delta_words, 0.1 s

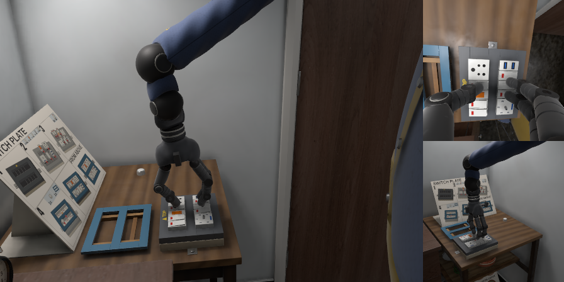R -77 489 803, 13 99 2, 99 -13 9, 44, tips 0 -32 175, 15 35 178, -15 34 178. Base. Camera 567, -1 38 93, 100 3 0

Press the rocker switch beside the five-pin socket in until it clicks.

R right 4 down 11 tipright 2 open 7t500493503i500500500m500500500 B500500500
